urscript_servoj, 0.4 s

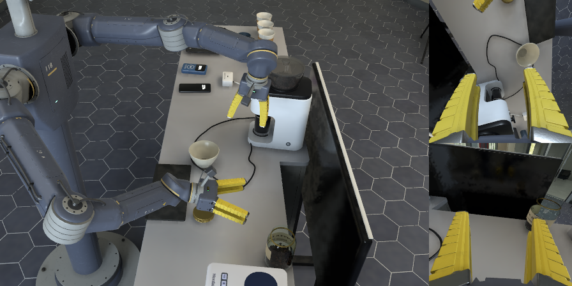R joints 72 45 -101 101 -5 -57 -57, 770 -232 104, 97 16 -20, 17 -99 -1, 109. L joints 100 -7 -100 28 -118 126 -105, 740 -8 260, -13 4 -99, -99 9 13, 87. Camera 803 -1148 1090, -11 76 -64, 99 16 2
servoj([1.2556, 0.7914, -1.7654, 1.7597, -0.0851, -0.9998, -0.9970]) # right
rq_move(3) # right
servoj([1.7464, -0.1238, -1.7390, 0.4850, -2.0535, 2.1969, -1.8347]) # left
rq_move(55) # left

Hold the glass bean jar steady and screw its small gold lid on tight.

servoj([1.2350, 0.9212, -1.7475, 1.6506, -0.2579, -0.8039, -0.9342]) # right
servoj([1.6302, -0.2330, -1.6592, 0.4812, -2.0708, 2.1072, -1.2124]) # left
rq_move(42) # left
